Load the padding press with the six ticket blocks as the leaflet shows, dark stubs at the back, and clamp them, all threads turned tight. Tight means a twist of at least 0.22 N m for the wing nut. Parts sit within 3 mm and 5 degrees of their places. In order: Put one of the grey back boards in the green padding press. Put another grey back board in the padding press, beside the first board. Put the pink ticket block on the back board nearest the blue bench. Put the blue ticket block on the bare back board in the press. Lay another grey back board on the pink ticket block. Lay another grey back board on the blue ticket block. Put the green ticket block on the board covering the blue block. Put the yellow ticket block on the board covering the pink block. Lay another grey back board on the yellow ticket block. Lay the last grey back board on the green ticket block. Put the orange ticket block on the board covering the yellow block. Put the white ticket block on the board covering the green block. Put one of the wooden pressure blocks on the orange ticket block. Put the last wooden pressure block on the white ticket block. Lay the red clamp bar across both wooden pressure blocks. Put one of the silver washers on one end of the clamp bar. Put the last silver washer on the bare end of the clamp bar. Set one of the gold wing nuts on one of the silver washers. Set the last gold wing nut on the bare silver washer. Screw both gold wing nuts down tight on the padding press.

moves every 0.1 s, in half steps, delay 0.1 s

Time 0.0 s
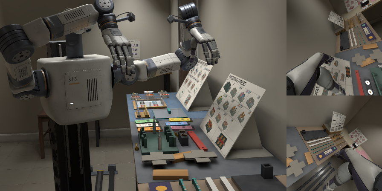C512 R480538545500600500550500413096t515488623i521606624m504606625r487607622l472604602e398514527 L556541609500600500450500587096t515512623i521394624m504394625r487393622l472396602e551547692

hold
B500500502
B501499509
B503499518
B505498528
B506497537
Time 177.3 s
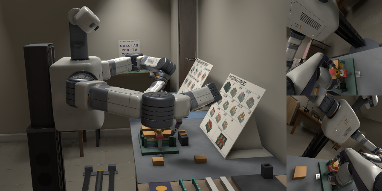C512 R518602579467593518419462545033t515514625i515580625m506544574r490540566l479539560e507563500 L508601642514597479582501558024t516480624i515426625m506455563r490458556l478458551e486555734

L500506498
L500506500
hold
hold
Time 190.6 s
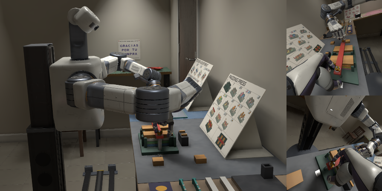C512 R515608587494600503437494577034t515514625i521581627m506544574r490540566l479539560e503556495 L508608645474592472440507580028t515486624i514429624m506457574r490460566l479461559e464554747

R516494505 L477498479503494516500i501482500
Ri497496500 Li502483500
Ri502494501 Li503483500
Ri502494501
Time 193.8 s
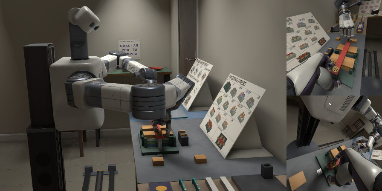C512 R514607585499600499441500581033t515514625i517580625m506544574r490540566l479539560e501555493 L506608644471590467425500566032t515486624i513421625m506457574r490460566l479461559e461552747

R518498505i498500500 L483502483i503499500
Ri496500500
L485502485
Ri493499500 Li504500501
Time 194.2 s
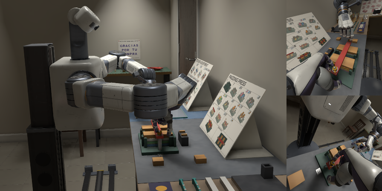C512 R515607586499600499440500580034t515514625i520581626m506544574r490540566l479539560e502555494 L505608644472590467423500564033t515486624i513420625m506457574r490460566l479461559e461552748

Ri493499499
R512500503502510498500i492499499 L491500487i505500501
R514500503502520498500i492498499 L504500498i505501501
R516500501502528496500 L514498505
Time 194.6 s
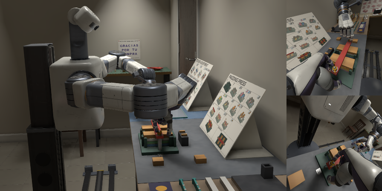C512 R515607586498600499441500581034t515514625i519580626m506544574r490540566l479539560e501555493 L505607644472590467423500564033t515486624i513420625m506457574r490460566l479461559e461552748

R518498501502534496500i492498499 L515494509i505501501
R520500501502534496500 L511484509i504500501
R522500503500534498500i491496499e479486481 L507470508500504500500i502500501
R522500503500530496500e481488483 L506456506500508498500i502500500
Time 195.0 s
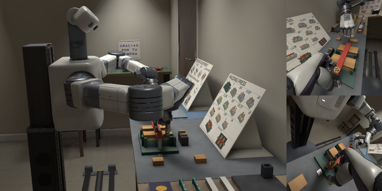C512 R514607584498600500455499589034t515514625i519582626m506544574r490540566l479539560e498555490 L507605646471590468425500566033t515486624i518419626m506457574r490460566l479461559e460552748

R524498506500522496500i490495499 L506450506503520490500
Ri490495498 L507450512507528486500i498500499
L504454524509536483500i496500499
R530500506502510496500i490496498 L504462538509536481500
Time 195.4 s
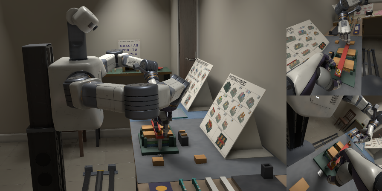C512 R513607584498600499462500592033t515514625i518580626m506544574r490540566l479539560e497554489 L507596647474593474434502575033t515486624i518420626m506457574r490460566l479461559e459550748

L503474548509538481500
Ri489495498 L503486554509536481500
Ri489495498 L503494554509534483500e472498506
Ri489495498 L503500548509530487500e476498506
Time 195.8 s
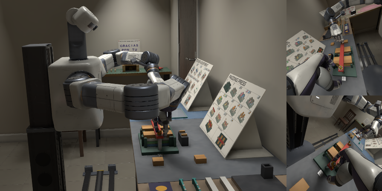C512 R513607584498600499462500592033t515514625i516580625m506544574r490540566l479539560e496554489 L506591656482597485455505589032t515486624i515421625m506457574r490460566l479461559e454551749

Ri489495498 L504502536507524490500
L506504524504516494500
L507506514
hold
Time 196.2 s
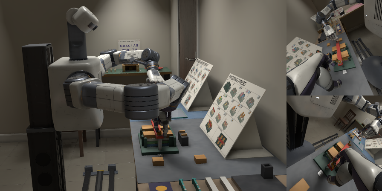C512 R513607584498600499461500592033t515514625i515580625m506544574r490540566l479539560e496554489 L506590663487599491468504595032t515486624i515421625m506457574r490460566l479461559e452551750

L508504505500500500500
hold
hold
hold
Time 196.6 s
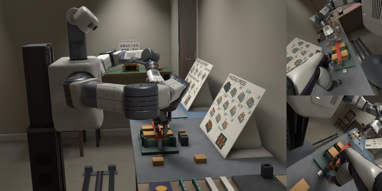C512 R513607584498600499461500592033t515514625i515580625m506544574r490540566l479539560e497554489 L506590663488599492468504595032t515486624i515421625m506457574r490460566l479461559e451551750

hold
Ri489495499
L512506503
L516508503
L516508503
hold
Ri489496497 L510504503
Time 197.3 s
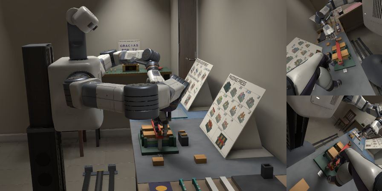C512 R513607584498600499461500592033t515514625i515579626m506544574r490540566l479539560e496554489 L507591663488599492468504595032t515486624i515421625m506457574r490460566l479461559e452551750

hold
hold
R510500501
R488500495
R484496493i491496498
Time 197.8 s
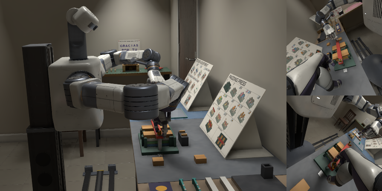C512 R512607584499600500463500593033t515514625i513579625m506544574r490540566l479539560e495554488 L507591664487599492468504595032t515486624i515421625m506457574r490460566l479461559e452551750

R485488491
R488470493i494498499
R494454494500506500500i499501500
R503434482500516500500i501501500
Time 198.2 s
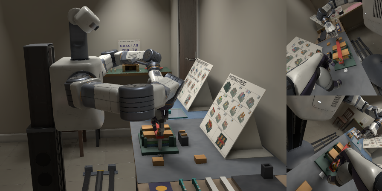C512 R510602583500600500466500594033t515514625i513579625m506544574r490540566l479539560e492553486 L507591664487599492468504595032t515486624i515421625m506457574r490460566l479461559e452551750

R508426462500528500500e448474469
R510438437500534500500i502501500
R511462421500532500500
R511486427500526502500
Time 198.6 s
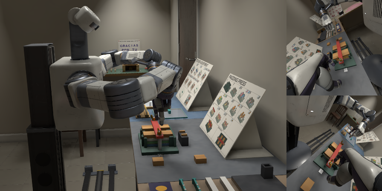C512 R511591573500600500485500599033t515514625i515580625m506544574r490540566l479539560e479550478 L508591664487599491468504595032t515486624i515421625m506457574r490460566l479461559e452551750

R511496447500518500500
R508500470
R505500486498504500500
hold
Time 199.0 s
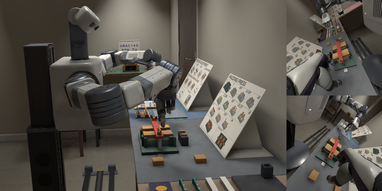C512 R513591565500600500493500600033t515514625i515580625m506544574r490540566l479539560e472552475 L508591664487599492468504595032t515486624i515421625m506457574r490460566l479461559e452551750

hold
hold
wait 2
R500500504
R502500506
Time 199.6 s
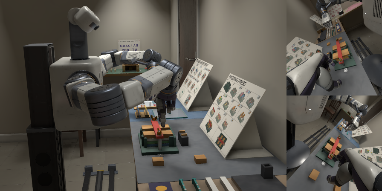C512 R513591565500600500493500600033t515514625i515580625m506544574r490540566l479539560e472552475 L508591664487599492468504595032t515486624i515421625m506457574r490460566l479461559e452551750

hold
hold
hold
hold
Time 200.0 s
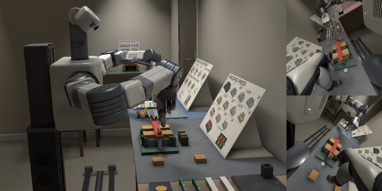C512 R513591566500600500493500600033t515514625i515580625m506544574r490540566l479539560e473552475 L508591664487599492468504595032t515486624i515421625m506457574r490460566l479461559e452551750

hold
hold
hold
hold
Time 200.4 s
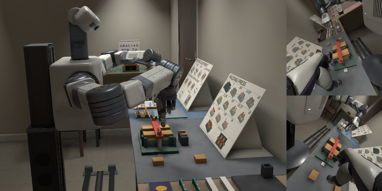C512 R513591566500600500493500600033t515514625i515580625m506544574r490540566l479539560e473552475 L508591664487599492468504595032t515486624i515421625m506457574r490460566l479461559e452551750

hold
hold
hold
hold
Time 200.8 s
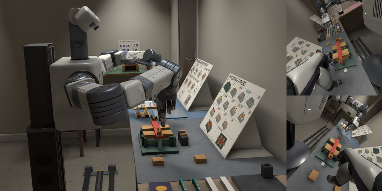C512 R513591566500600500493500600033t515514625i515580625m506544574r490540566l479539560e473552475 L508591664487599492468504595032t515486624i515421625m506457574r490460566l479461559e452551750

done
